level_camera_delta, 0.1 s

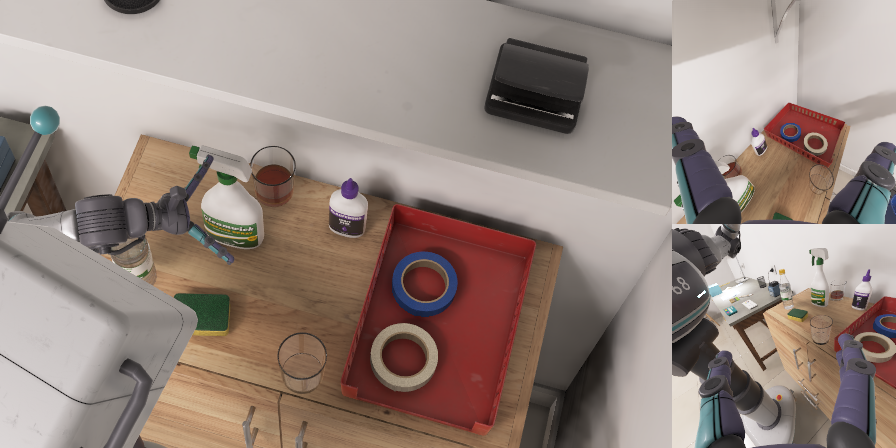R 76 1508 336, -62 30 72, 78 12 62, 83, tips 0 -50 96, 8 49 97, -8 49 97. L -116 1346 699, 91 31 29, 26 14 -96, 83, tips 0 73 79, 8 -71 82, -8 -71 82. Camera 1791, 2 89 45, 100 -2 0

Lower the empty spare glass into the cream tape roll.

R500516500 L500516500t500500500i500499499m500499499
